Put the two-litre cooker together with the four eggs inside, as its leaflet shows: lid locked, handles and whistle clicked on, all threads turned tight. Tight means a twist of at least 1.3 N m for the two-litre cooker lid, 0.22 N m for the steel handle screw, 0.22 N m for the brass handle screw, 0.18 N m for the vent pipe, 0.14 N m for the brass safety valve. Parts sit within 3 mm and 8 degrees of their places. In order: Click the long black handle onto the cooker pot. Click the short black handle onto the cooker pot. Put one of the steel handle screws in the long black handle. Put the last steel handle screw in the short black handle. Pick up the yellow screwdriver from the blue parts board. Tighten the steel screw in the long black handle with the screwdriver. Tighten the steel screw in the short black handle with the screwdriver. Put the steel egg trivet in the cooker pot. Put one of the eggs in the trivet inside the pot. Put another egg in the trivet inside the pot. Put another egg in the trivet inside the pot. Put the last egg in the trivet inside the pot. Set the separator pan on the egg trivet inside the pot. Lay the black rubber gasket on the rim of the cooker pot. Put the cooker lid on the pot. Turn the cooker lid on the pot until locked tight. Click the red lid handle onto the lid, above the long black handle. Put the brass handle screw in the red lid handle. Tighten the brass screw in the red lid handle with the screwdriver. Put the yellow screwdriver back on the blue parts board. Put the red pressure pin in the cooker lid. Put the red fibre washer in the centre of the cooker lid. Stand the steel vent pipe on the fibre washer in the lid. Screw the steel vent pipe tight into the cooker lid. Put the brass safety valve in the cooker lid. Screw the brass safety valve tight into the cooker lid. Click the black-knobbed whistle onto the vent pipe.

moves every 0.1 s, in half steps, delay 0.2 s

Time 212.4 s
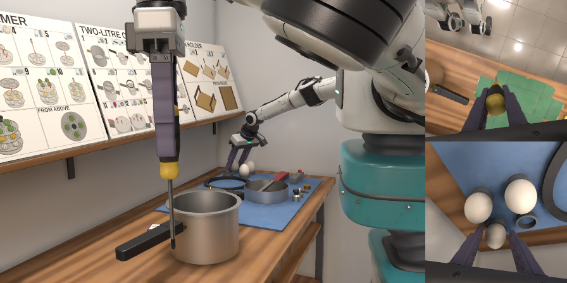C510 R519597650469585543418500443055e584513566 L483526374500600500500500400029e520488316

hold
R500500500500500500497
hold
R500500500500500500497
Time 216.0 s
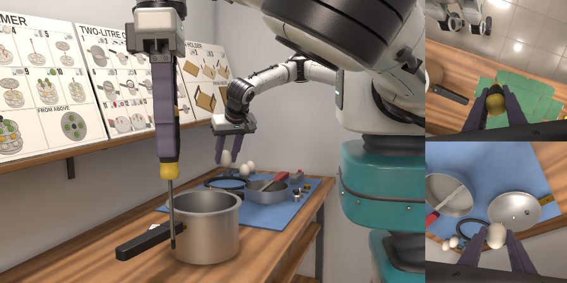C510 R506566542484584551405500470042e572493561 L483526374500600500500500400029e520488316

R469490377498512500500e400490417
R467490377498510500500e408478402
R467490375498510500500e416474390
R469492375500510500500e430472385
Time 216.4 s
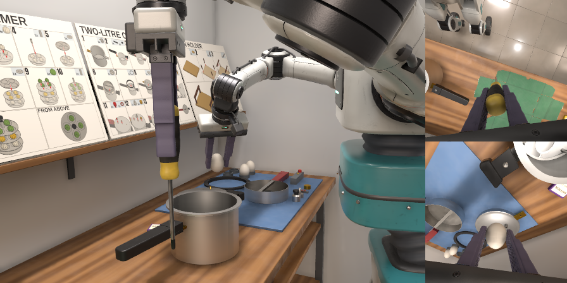C510 R499564515489585552402500479042e548490545 L483526374500600500500500400029e520488316

R469496379500510500500e441482381
R471502393498508500500e455494393
R477508410498506500500e471492407
R486512439498504502500e483494434
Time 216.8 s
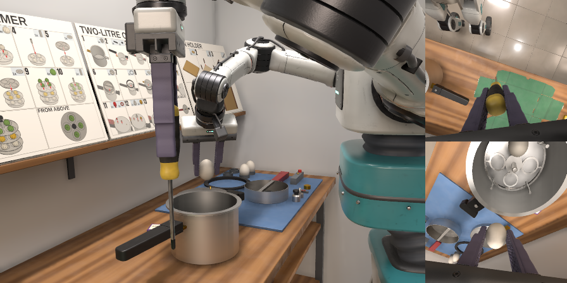C510 R492562489494584553401501487042e531485520 L483526374500600500500500400029e520488316

R489510465498502502500e491502463
R494506485
R499502496
hold
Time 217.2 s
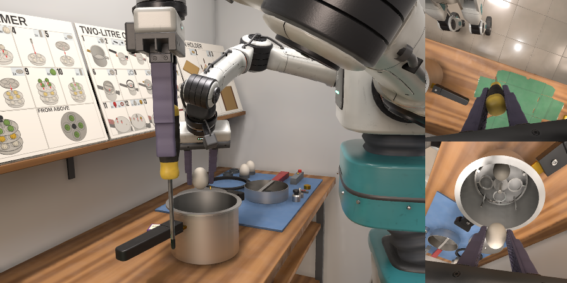C510 R489564477495585553400500490042e527485505 L483526374500600500500500400029e520488316

hold
R500504500
R500510502
R500522502
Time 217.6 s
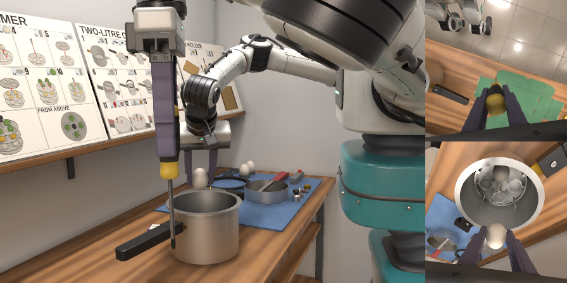C510 R489564477495585553401500490042e527485505 L483525374500600500500500400029e520488316

R500534502
R502544500
R502552500
R500556500
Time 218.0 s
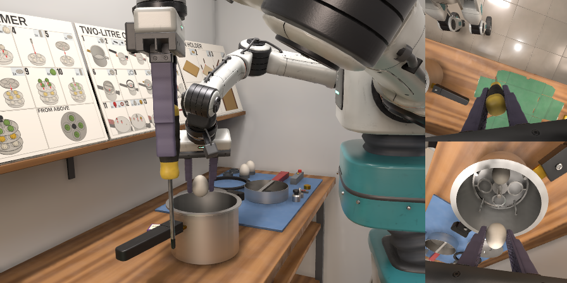C510 R489570477495585553401500490042e526487505 L483525374500600500500500400029e520488316

R500558500
R500558500500500502500e494526489
R500556500
R498552500
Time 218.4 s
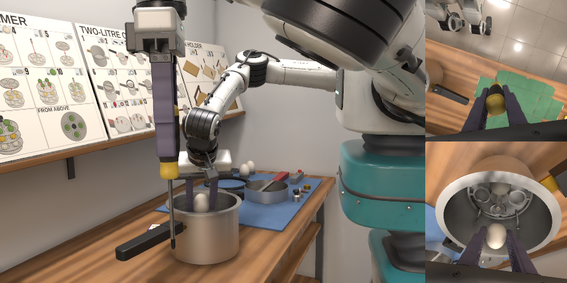C510 R490583477495585553400500490042e524495503 L483525374500600500500500400029e520488316

R500548500
R500538500
R500526500
R500516500
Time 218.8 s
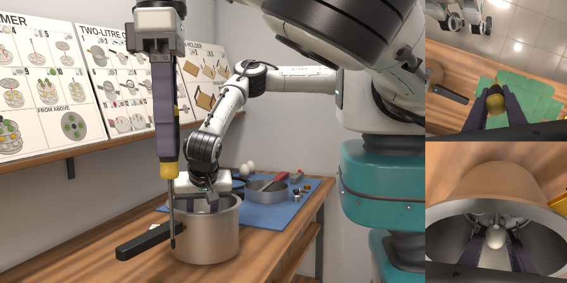C510 R489594477494585553400500490042e524501501 L483526374500600500500500400029e520488316

R500508500
hold
hold
R500500500
hold
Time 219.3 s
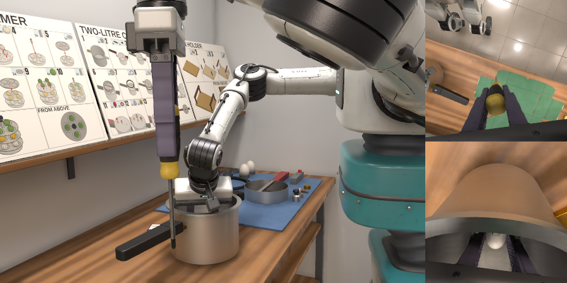C510 R489596477494585553401499490042e523504500 L483526374500600500500500400029e520488316

hold
hold
R500500500500500500509
hold
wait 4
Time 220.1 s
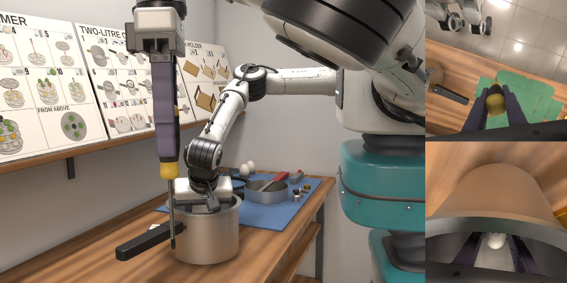C510 R489597477494585553401499490051e523504501 L483525374500600500500500400029e520488316

R500492500
R500482500
R500464500
R500448500
R500436500
R500430500
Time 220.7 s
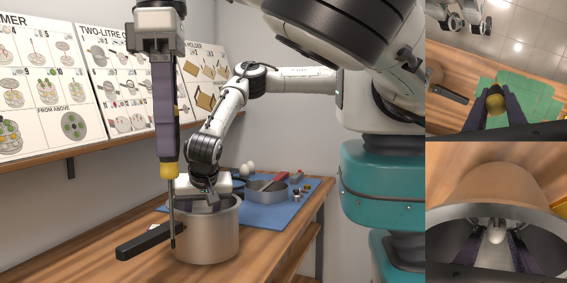C510 R489592477494585553401499490051e524501502 L483526374500600500500500400029e520488316

R501426504e507454509
R503426510500500498500e512448516
R508434529500496498500
R515448552498492498500
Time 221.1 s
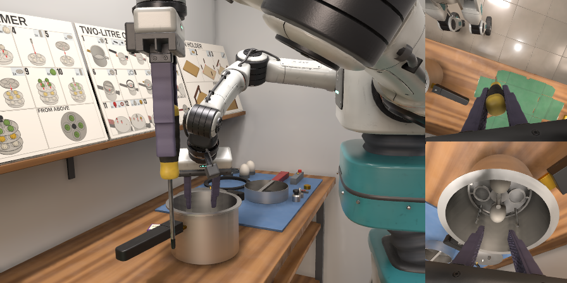C510 R490577477494585553401499490051e525492504 L483525374500600500500500400029e520488316

R521468580496486499500
R526486603496482499500
R532498615496480499500e567484616
R533504619496480499504e580490614
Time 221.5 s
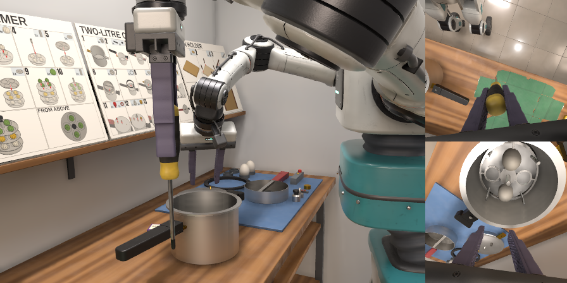C510 R492566488491586550401500483051e531484518 L483526374500600500500500400029e520488316

R533508619495480497500e592500610
R535512618495480497500e601510601
R534516616495480497500e612516594
R532516617495480497500e618526581
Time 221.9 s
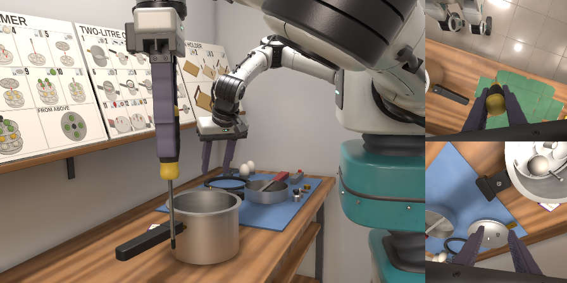C510 R499566514484588545405499468051e548482543 L483526374500600500500500400029e520488316

R533516619495480497500e624534568
R535516618495480497500e629552557
R535518618495480497500
R535518620497480496500
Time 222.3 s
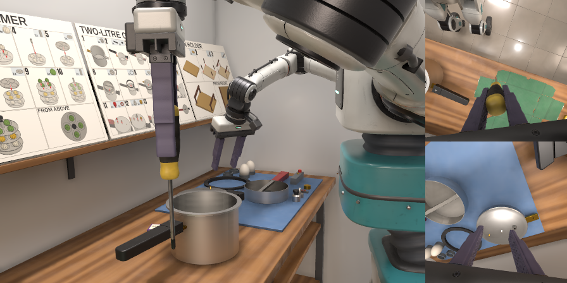C510 R507570540479590538412499453055e575487561 L483526374500600500500500400029e520488316

R535516618497480496500
R535516618497480496500
R535516618497480496500
R534516616497480494500
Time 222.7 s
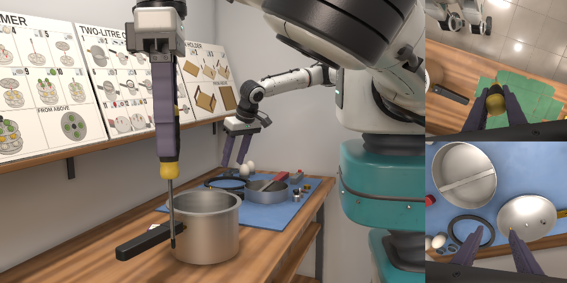C510 R514574565476592531420499440055e601499568 L483525374500600500500500400029e520488316

R534516616497478494500
R535516618497478496500
R535516618497480496500
R534516616497480494500
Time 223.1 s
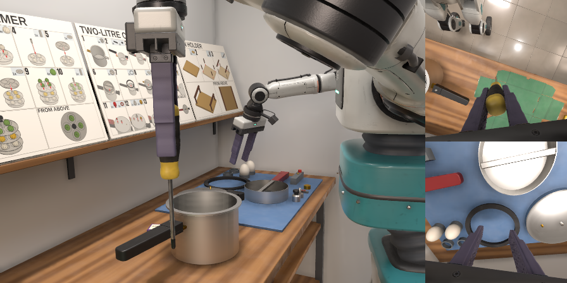C510 R522577591475594524430500428055e613504567 L483526374500600500500500400029e520488316

R531518605499480496500
R526518587499484496500
R518516560501490496500
R509512535502494498500
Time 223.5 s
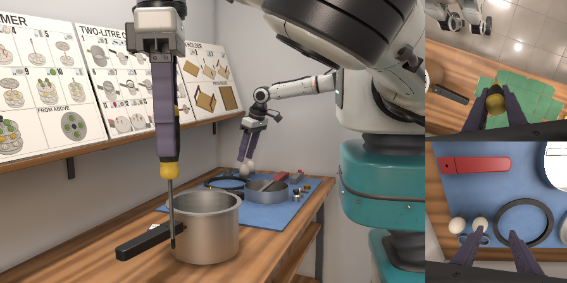C510 R529581616474595517442499419055e611504567 L483526374500600500500500400029e520488316

R504506516
hold
hold
hold
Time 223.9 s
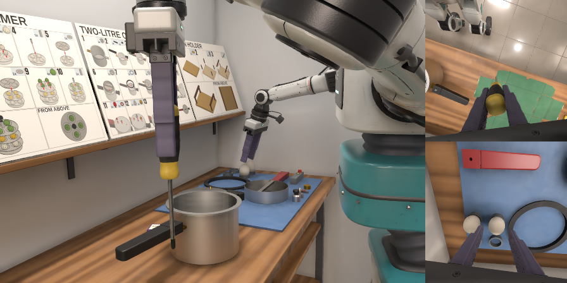C510 R532584625475596515446500416055e605504568 L483525374500600500500500400029e520488316

R498508500
R496518501
R494528503500498500500
R492536503
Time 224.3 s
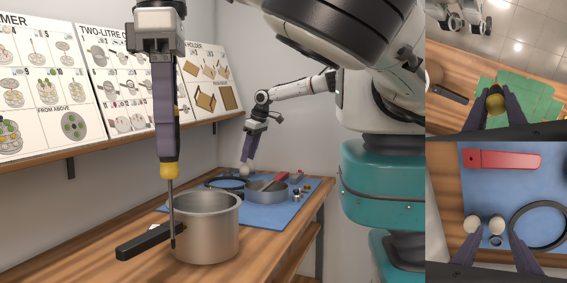C510 R532584625475596516446500416055e605504568 L483525374500600500500500400029e520488316

R490538503
R492536503
R494530503
R495522505
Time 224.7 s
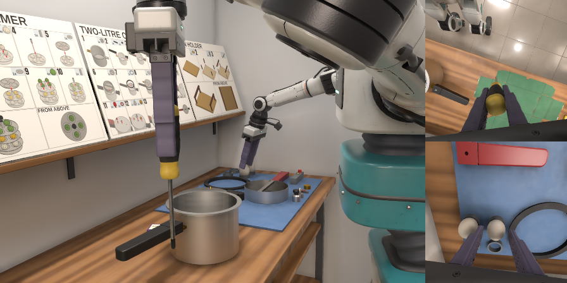C510 R530591626475596516447500415055e601505568 L483525374500600500500500400029e520488316

R494514503
R498508500
R500504502
hold
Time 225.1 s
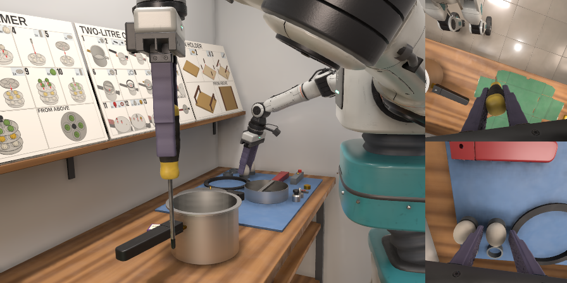C510 R529597626475596516447500415055e597506568 L483525374500600500500500400029e520488316

hold
R500500498500500500497
hold
hold
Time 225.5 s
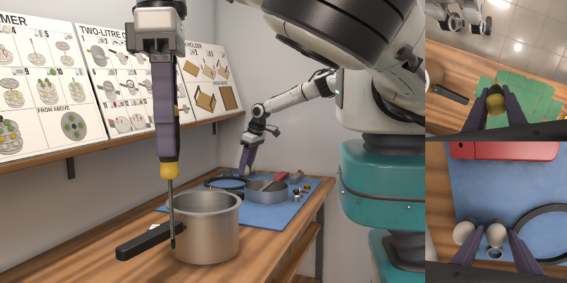C510 R529597627475596516447500415055e597506568 L483525374500600500500500400029e520488316

hold
R500500502500500500497
hold
R500500500500500500497
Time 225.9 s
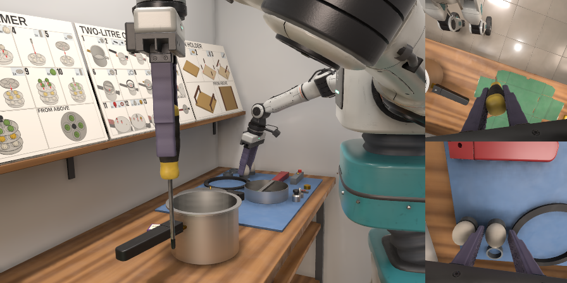C510 R529597626475596516447500415052e597506568 L483525374500600500500500400029e520488316

hold
R500500500500500500497
hold
R500500500500500500497
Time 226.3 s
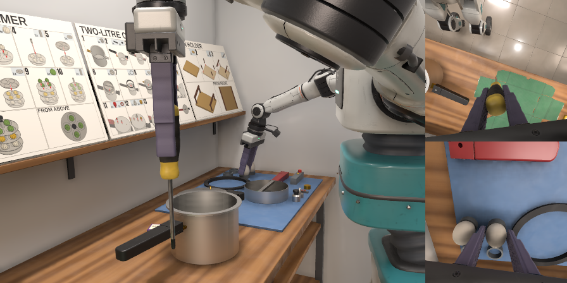C510 R529597626475596516447500415046e597506568 L483525374500600500500500400029e520488316

hold
hold
hold
R500490500
R502478498
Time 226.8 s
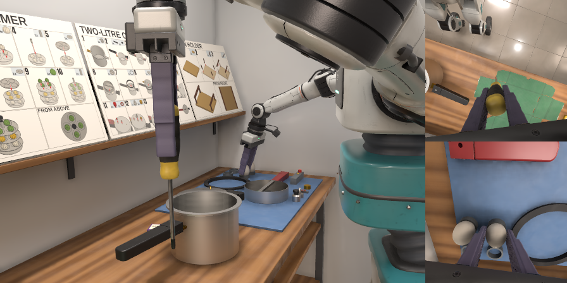C510 R529597626475596516447500415042e597506568 L483525374500600500500500400029e520488316

R503460494500498500500
R504446485500492500500
R499444462500478500500
R495452436500462500500
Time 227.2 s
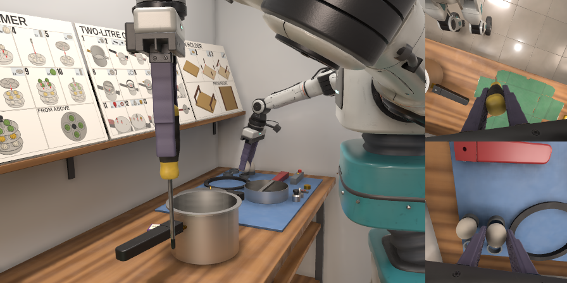C510 R529591625475596515448500415042e600505568 L483525374500600500500500400029e520488316

R485462407500440500500
R478474384498424500500
R474478372498416498500
R475480366500412498500
